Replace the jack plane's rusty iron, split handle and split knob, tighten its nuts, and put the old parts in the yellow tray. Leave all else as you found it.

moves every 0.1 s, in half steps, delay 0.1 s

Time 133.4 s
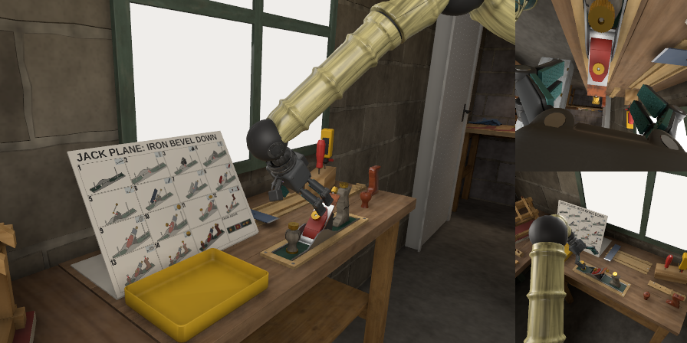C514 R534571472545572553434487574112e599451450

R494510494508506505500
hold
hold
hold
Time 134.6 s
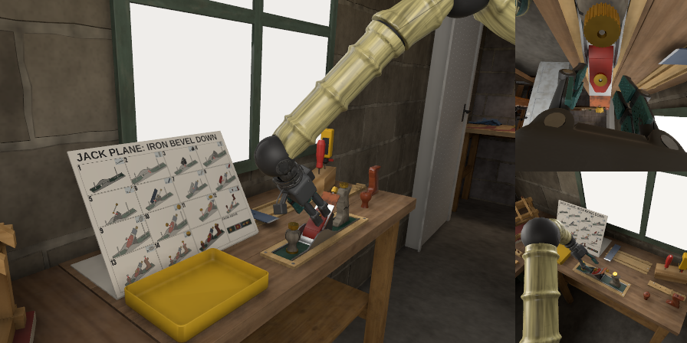C514 R538579474544571555437481575051e598453443

R511516511e498502480
R509512509e497504482
hold
R504502504
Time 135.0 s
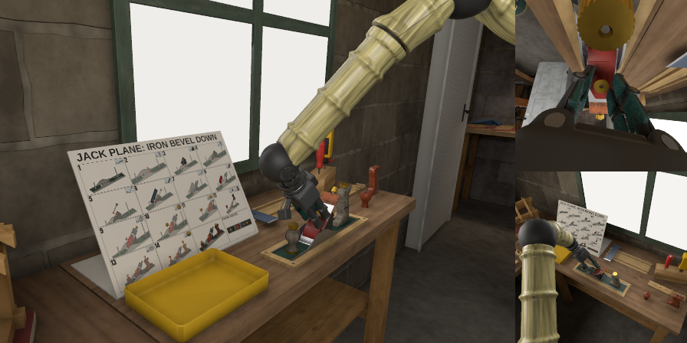C514 R541583477545571555437481576032e597454441

hold
R500498498500500500479
hold
R500500500
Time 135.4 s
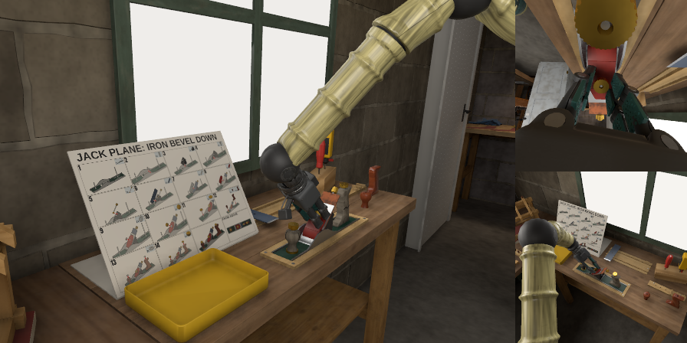C514 R541583477545571555437481575020e597454440

hold
hold
hold
R502500500480468476500
R500500500458434451500
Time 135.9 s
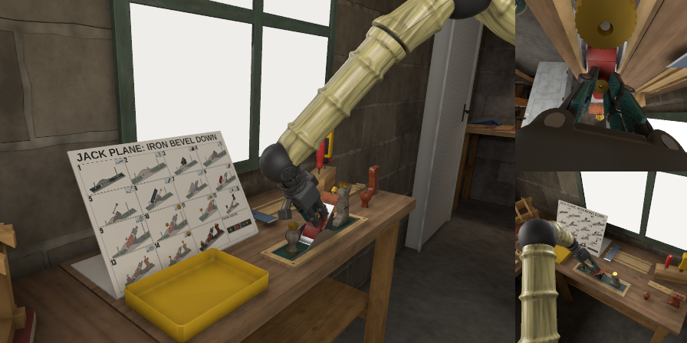C514 R541583477544571555435483574020e597454440

R500500500449422438500e504506573
R500500500447420438500
R500500500447420438500e506512573
R500500500447420438500
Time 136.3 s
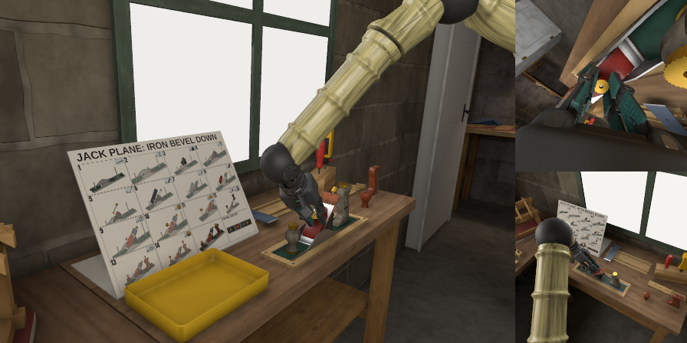C514 R541583477544571555410539521019e598455453

R500500500447422438500
R500500500449424440500e505520561
R500500500451424440500
R500500500451424440500e506522553
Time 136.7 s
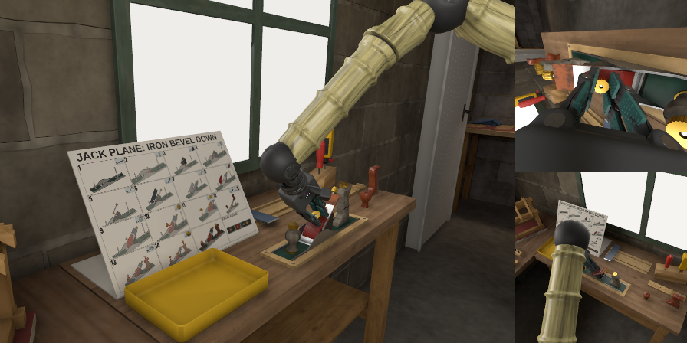C514 R541583477544571555445570454019e599458466

R500500500450426442500
R500500500450426442500
R500500500451424440500e505524541
R500500498452424442500
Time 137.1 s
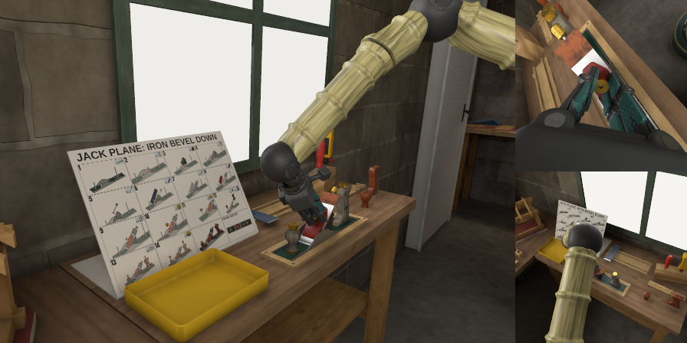C514 R541583477544571555514555418019e600462476

R500500500452426442500e505524537
R500500500452424442500
R500500500450424442500e505522533
R500500500450424442500
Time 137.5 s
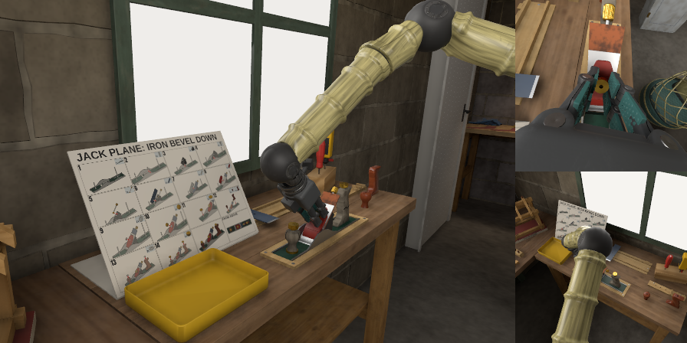C514 R541583477544571555573506432019e601467484

R500500500452424442500e504522526
R500500498452426442500
R500500500452426442500e504522524
R500500500452426442500
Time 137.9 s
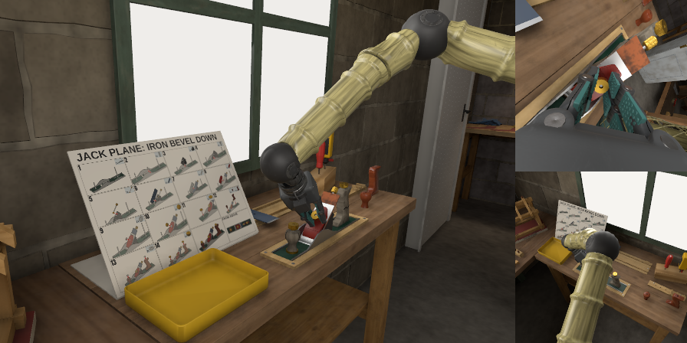C514 R541583477544571555588454488019e602471489

R500500500452428444500e504518520
R500500500452428444500
R500500500454428444500e505518518
R500500500454428444500
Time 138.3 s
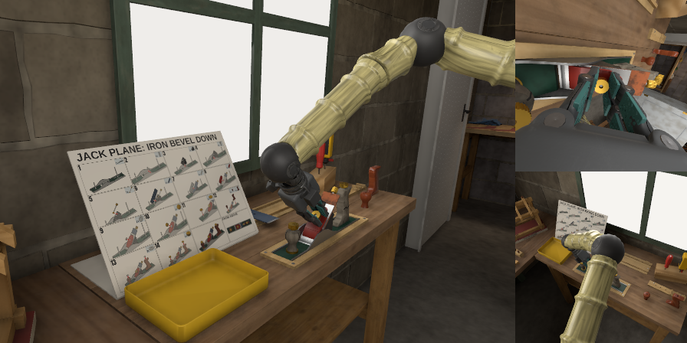C514 R541583477544571555544429556019e603476495

R500500500454430446500e503520516
R500500500469452463500
R500500500489482485500
hold
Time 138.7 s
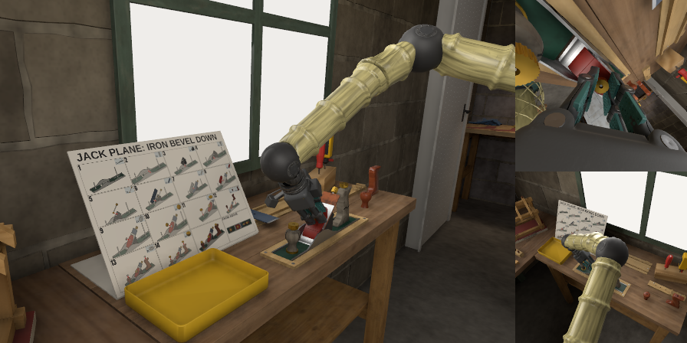C514 R541583477544571555501438579019e604478497

R498500498500500500500
hold
R500500500500500500510
hold
hold
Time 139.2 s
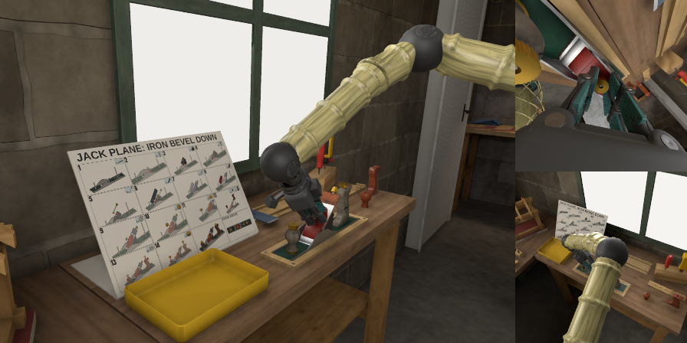C514 R541583477544571555501439579025e604478497

hold
R500498498502502502500
R500500498517526519500e491464463
R500500498537556543500e486450445
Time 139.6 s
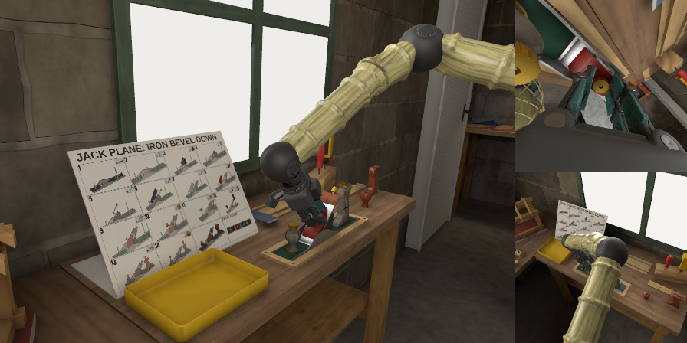C514 R541583477544571555511435576029e603476494

R498496498548572556500
R500498498548576558500
R502498502548576558500e496478476
R500500500548574558500
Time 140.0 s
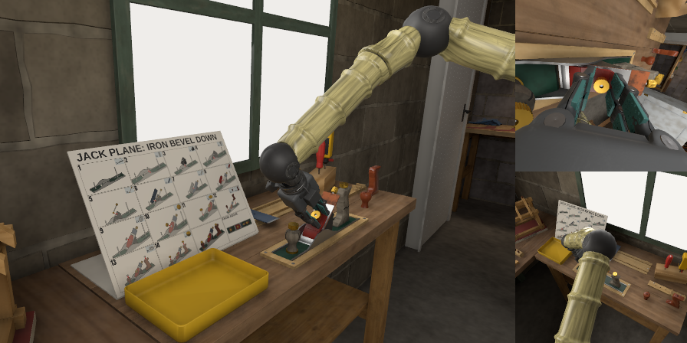C514 R541583477545571555564432535029e602470487

R500498498548574558500e494480471
R500498496550576558500
R500500498550576558500e495480465
R500500500548574558500
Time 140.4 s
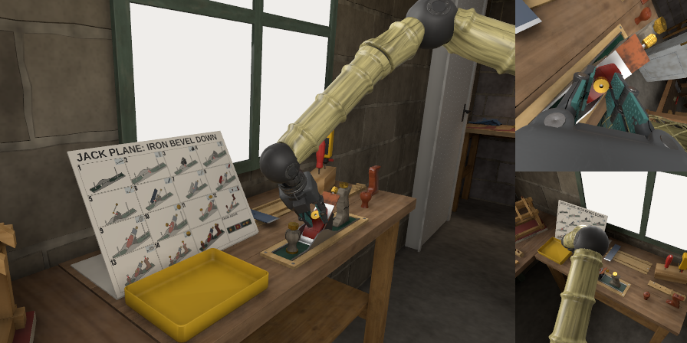C514 R541583477545571555589473462029e600464479

R500498500548574558500e497480468
R500498500550576558500
R500498498549576560500
R500498498549578560500e495480456
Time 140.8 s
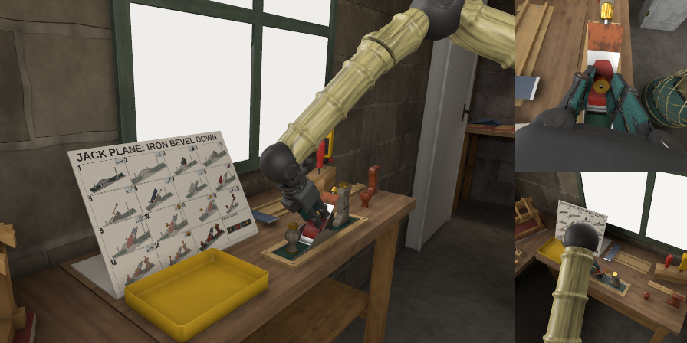C514 R541583477545571555559522423029e599461473

R500498498549578560500
R502500500551578560500e494484449
R500498500551580560500
R500498498551580562500
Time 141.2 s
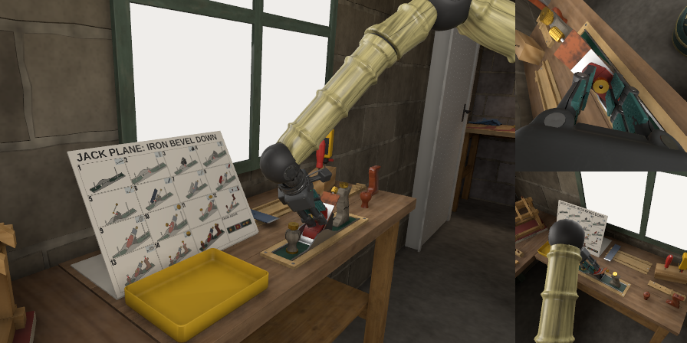C514 R541583477545571555481567429029e598456459

R500498498551578562500e495488439
R500500498551578560500
R500500500551580560500
R500500500551580562500e497494432
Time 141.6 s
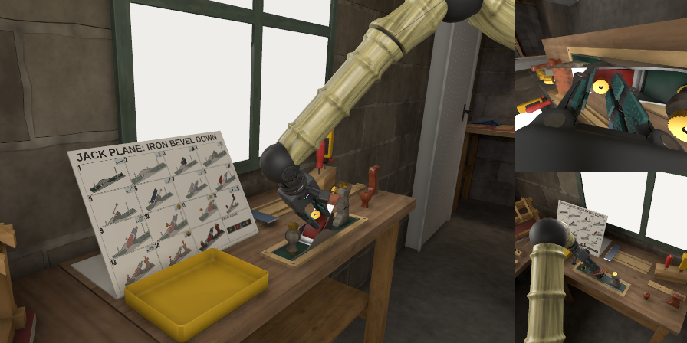C514 R541583477545571555422561486029e597454444

R500498500551578562500
R502498500551578560500
R500498498549578560500e497508430
R498498498551578560500
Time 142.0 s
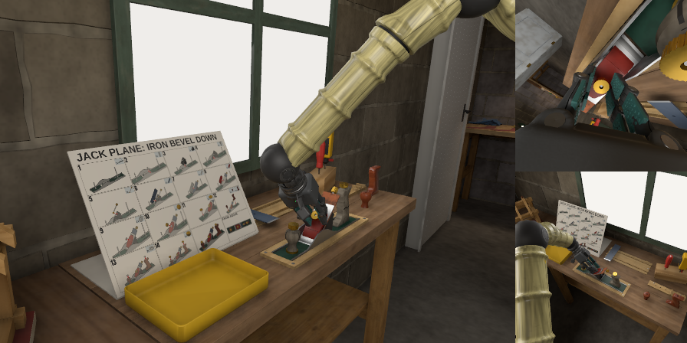C514 R541583477545571555413520545029e597455433

R500498500546570554483
R500500498526540532500
Re500500496
hold
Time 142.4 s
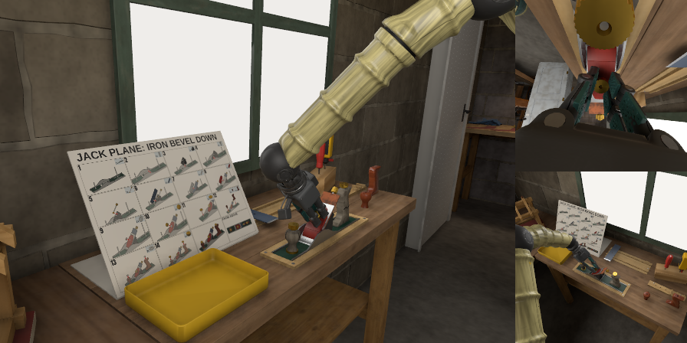C514 R540582477544571555438480576020e596457420

R502500500493490491500
R502500500474460468500
R502500500458432449490
R502500500449422440500e502486578
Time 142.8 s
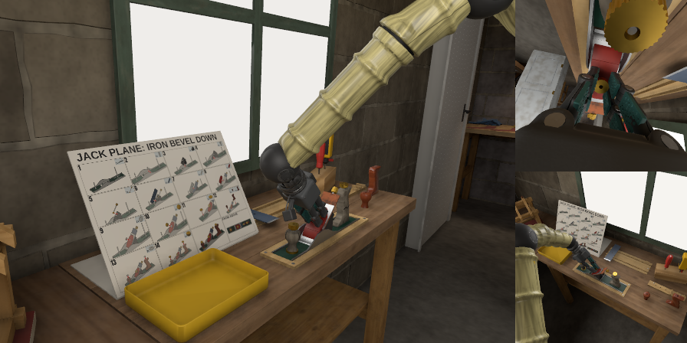C514 R540582477544571555422500563019e597456424

R502500500447420438500
R500500500447422438500
R500500500447422438500e504500581
R500500500447422438500
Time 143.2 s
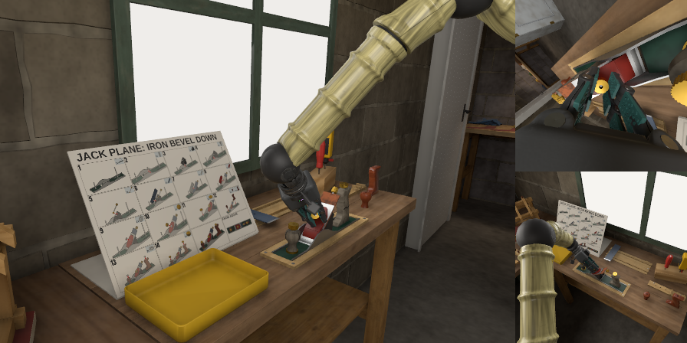C514 R541582477544571555415553501019e597454439

R500500500447420438500e506508579
R500500500447420438500
R500500500449422438500
R500500500449422438500e505516565
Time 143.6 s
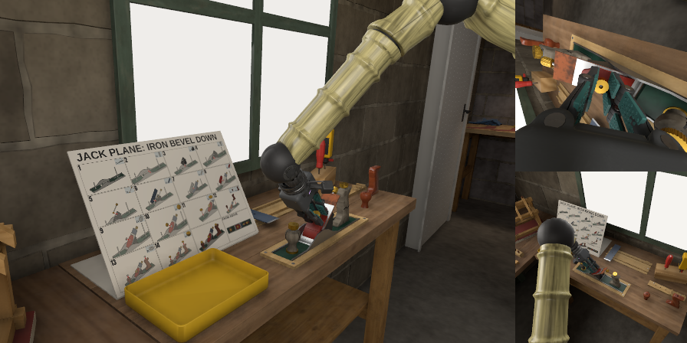C514 R541582477544571555474569432019e598455457

R500500500449422438500
R500500500449422438500
R500500500449422438500e506522557
R500500500449422440500
